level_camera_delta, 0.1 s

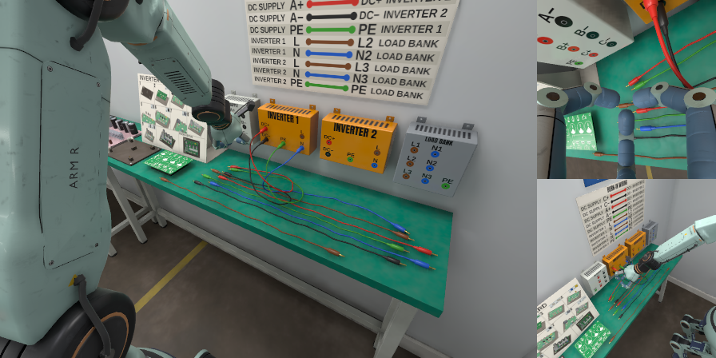R -131 358 728, 5 72 69, 8 69 -72, 16, tips 0 -16 132, 14 8 133, -14 8 133. Camera 519, -4 58 81, 100 6 0

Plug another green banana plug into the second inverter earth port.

R481513500499482500501t500500500i500500500m500501500
